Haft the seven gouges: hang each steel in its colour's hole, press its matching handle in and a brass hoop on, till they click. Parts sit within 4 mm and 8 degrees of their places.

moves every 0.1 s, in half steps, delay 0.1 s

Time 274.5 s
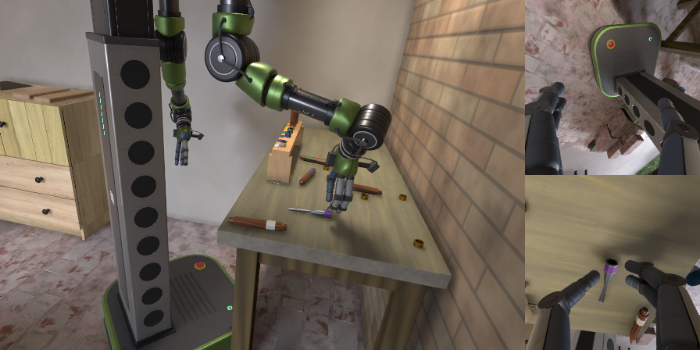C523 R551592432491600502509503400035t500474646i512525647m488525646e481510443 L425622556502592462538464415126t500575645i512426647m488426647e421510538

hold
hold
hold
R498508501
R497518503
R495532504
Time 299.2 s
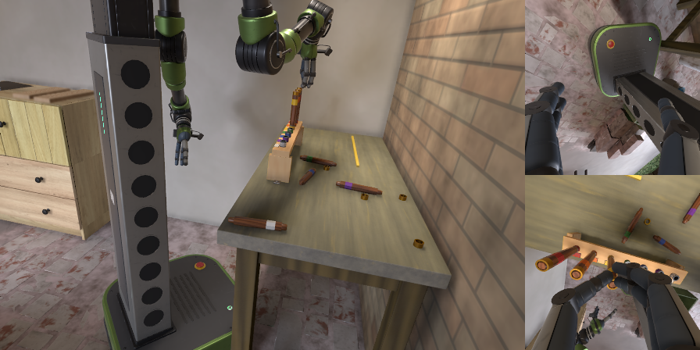C523 R542534550504600502513502401006t500488643i512511645m488512645e497507463 L424622556502592461538464415126t500575645i512426647m488426647e421510538

R537626444506542500500
R535630447503542501500i500503500m500503500
R535632451501540502500
R537634457499538503500
R541634464497536505500
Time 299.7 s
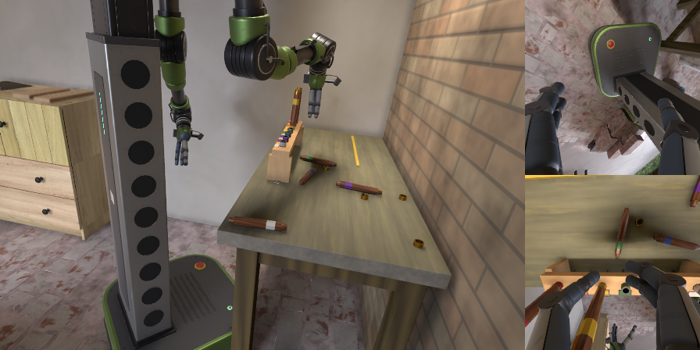C523 R550558540504600504483505401035t500473646i512526647m488526647e491509453 L424622556502592462538464415126t500575645i512426647m488426647e421510538

R542632468496532506500
R540626473496528508500
R531610480496520506500
R520586485497514503500
R510556491
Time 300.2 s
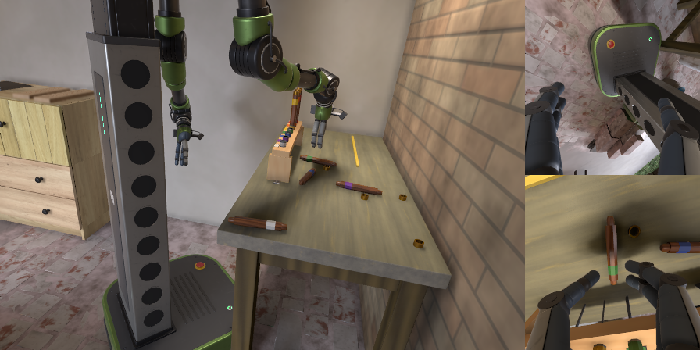C523 R558582534501600501464501407036t500473646i512526647m488526647e495508455 L425622556502592462538464415126t500575645i512426647m488426647e421510538

R502530493
hold
R499502498
hold
hold
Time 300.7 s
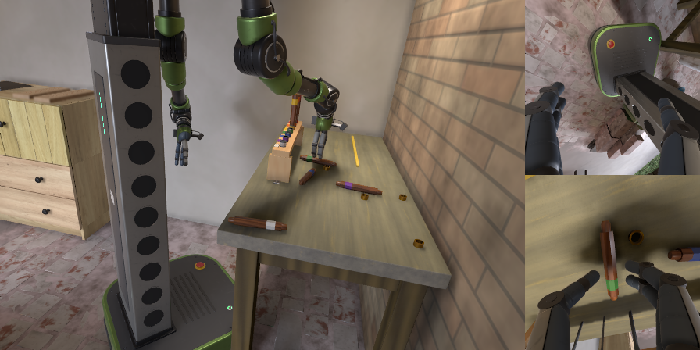C523 R560592533500600500460500408036t500473646i512526647m488526647e497508457 L424622556502592462538464415126t500575645i512426647m488426647e421510538

hold
hold
R500508500
R499518503
R499532504
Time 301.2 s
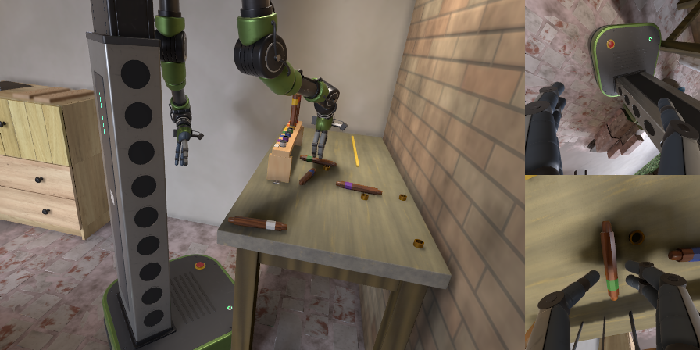C523 R560592533500600500460500408036t500473646i512526647m488526647e497508457 L425622556502592461538464415126t500575645i512426647m488426647e421510538

R499540503
R501538502
R500528500
R500516500
hold
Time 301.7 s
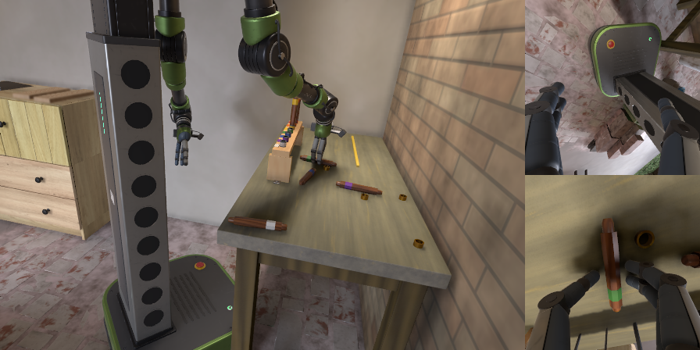C523 R560599534500600500460500408036t500473646i512526647m488526647e500507460 L425622556502592461538464415126t500575645i512426647m488426647e421510538

hold
Rt500505500i500495500m500496500
Rm500495500
Rt500506500i500494500m500495500
Rt500506500i500494500m500495500
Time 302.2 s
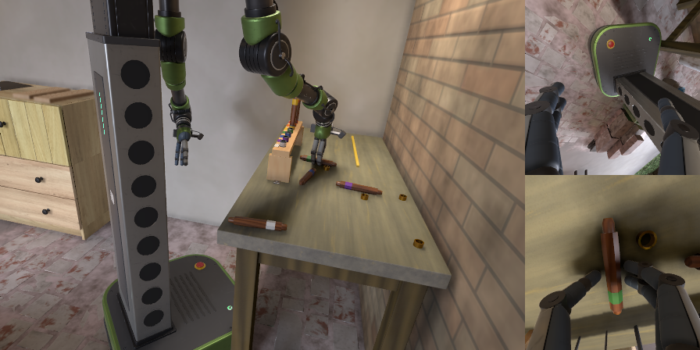C523 R560600534500600500460500408030t500476646i512523647m488523647e500506461 L424622556502592462538464415126t500575645i512426647m488426647e421510538

Rt500506500i500494500m500495500
Rt500506500i500494500m500495500
Rt500506500i500494500m500495500
Rt500501500i500499500m500498500
Rt500512495i500491496m500491497
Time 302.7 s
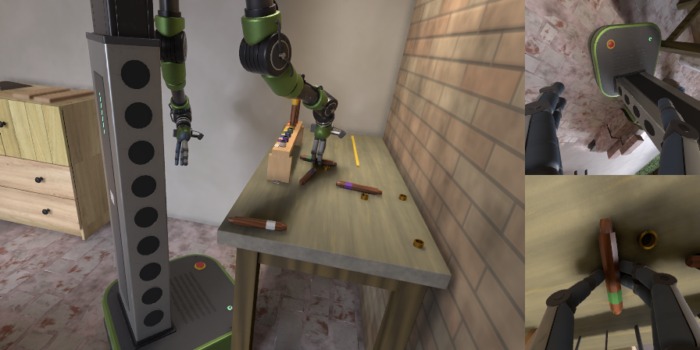C523 R560599534500600500460500408018t500482646i512517647m488517647e500506461 L424622556502592462538464415126t500575645i512426647m488426647e421510538

Rt500524488i500482492m500483493
Rt500531482i500475488m500476489
hold
Rt500529484i500475488m500476489
Rt500528485
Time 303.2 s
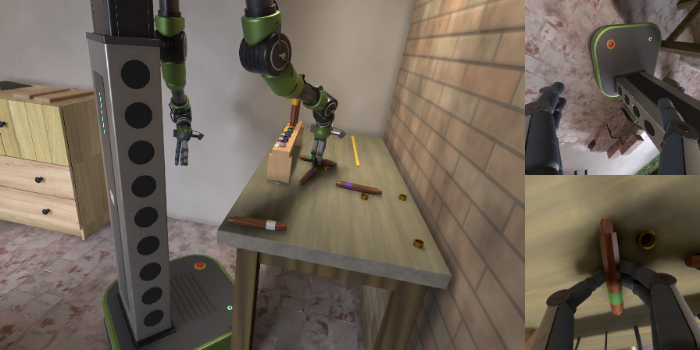C523 R560600534500600500460500408014t500485644i512516647m488516647e500506461 L425622556502592461538464415126t500575645i512426647m488426647e421510538

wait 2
R499486496
R499468498503500501500
R506436506506500500500
R512410513510502499500
R522388524517502495500
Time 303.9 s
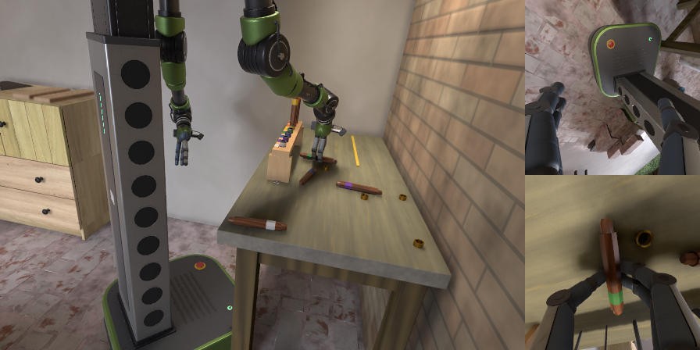C523 R560596534500600501460501408014t500485644i512516647m488516647e499507459 L425622556502592461538464415126t500575645i512426647m488426647e421510538

R531376530525502494500
R532370534532502494500
R529368533535500499500
R520376523537500509500
R509386514538498519500
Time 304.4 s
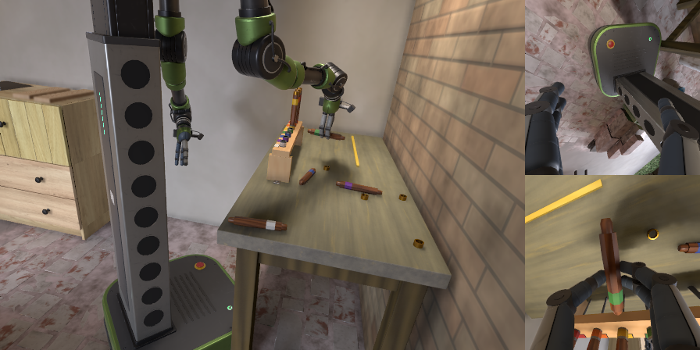C523 R565572540503598517459517410014t500485644i512516647m488516647e496508455 L425622556502592461538464415126t500575645i512426647m488426647e421510538

R497400505536498528500
R487416498536496535500m500475488
R477432495533494538500
R472446490532494540500
R467456488530492541500
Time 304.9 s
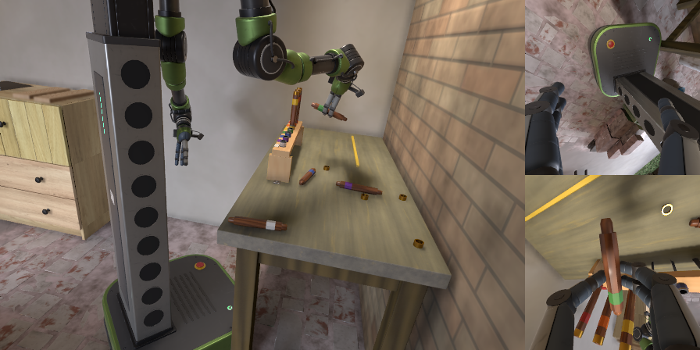C523 R565553543485590541456531416014t500485644i512516647m488516647e497508453 L425622556502592461538464415126t500575645i512426647m488426647e421510538

R462464487528494541500
R460468486528494541500
R456470487528494541500
R454472487528494541500
R452476488527494544500
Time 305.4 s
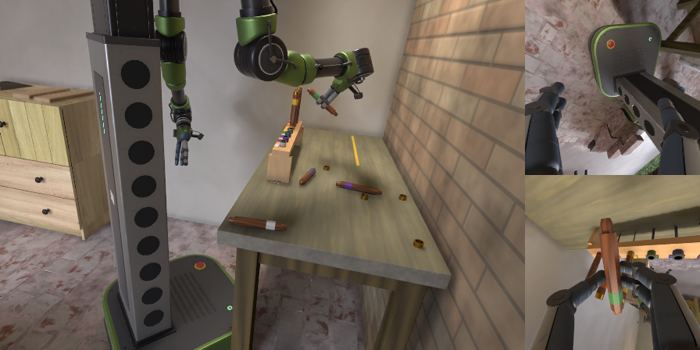C523 R557545541460573556450533420014t500485644i512516647m488516647e497508451 L425622556502592462538464415126t500575645i512426647m488426647e421510538

R450482487527494544500
R450488487525494545500
R450494487523494545500
R450498489521496546500t500527486i500474488
R450506489519496546500
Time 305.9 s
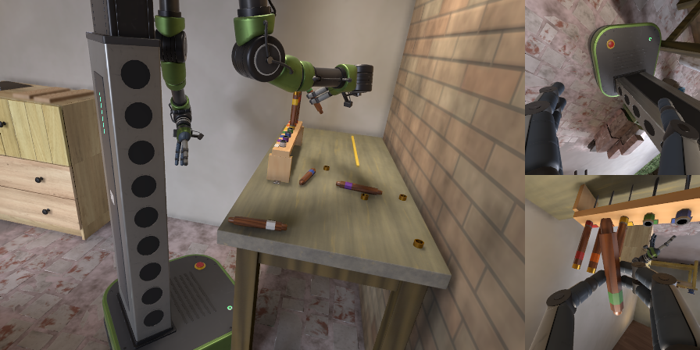C523 R547541539439547564443531424014t500485644i512516647m488516647e495509449 L425622556502592462538464415126t500575645i512426647m488426647e421510538

R453514490515498548500
R453522492509500549500
R456530493506500551500
R456538495501500550500
R460544494498500547500
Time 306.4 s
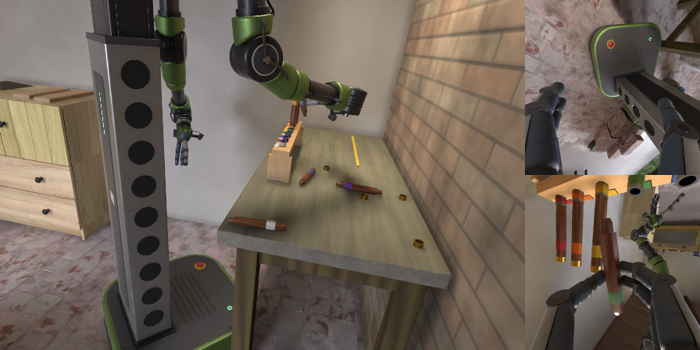C523 R537543537428518567436518425014t500485644i512516647m488516646e494509448 L425622556502592462538464415126t500575645i512426647m488426647e421510538

R467546496497502537500
R477540495498502526500
R487528498
R493514498
hold
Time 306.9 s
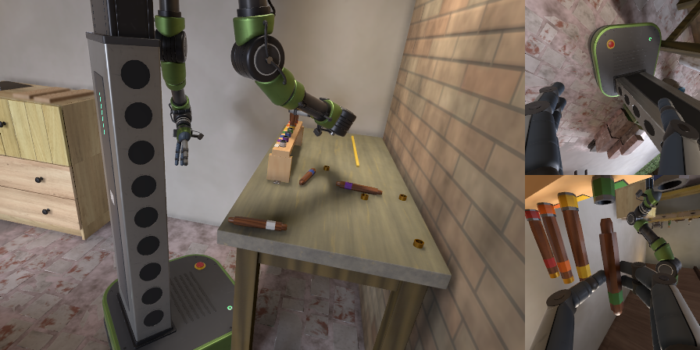C523 R532551537426501567433501426014t500485644i512516647m488516646e495509449 L425622556502592462538464415126t500575645i512426647m488426647e421510538

hold
hold
R500504500496500501500
R503510501494500500500
R503516501494500500500
R503520501
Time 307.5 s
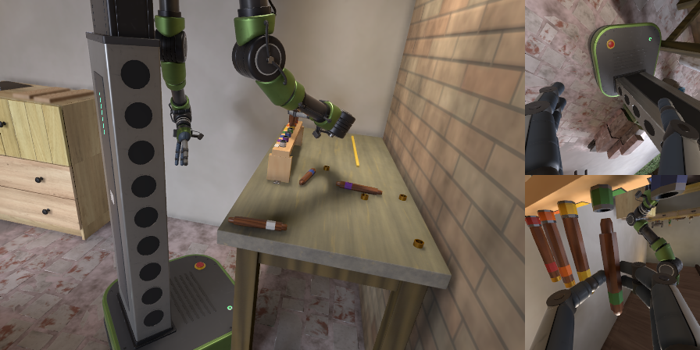C523 R531553537426501567433499426014t500485644i512516647m488516646e496509449 L425622556502592462538464415126t500575645i512426647m488426647e421510538

R500524500i500474487m500474487
R497526499
R497530497
R497536497t500529484i500475488m500476489
R499536498
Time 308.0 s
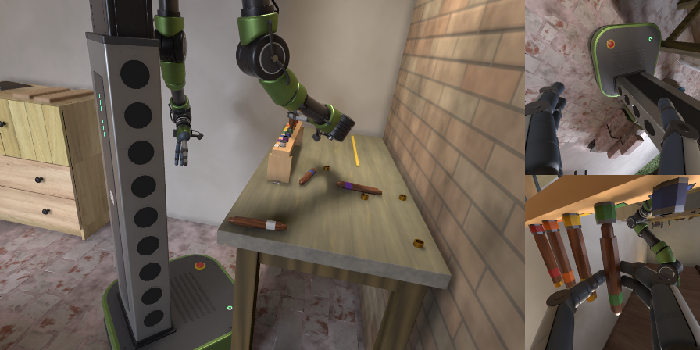C523 R532556537426501567433498426014t500485644i512516647m488516646e499508451 L424622555503592462538464415126t500575645i512426647m488426647e421510538

R499534498
hold
R499516496
Rt500512494i500487494m500488495
hold
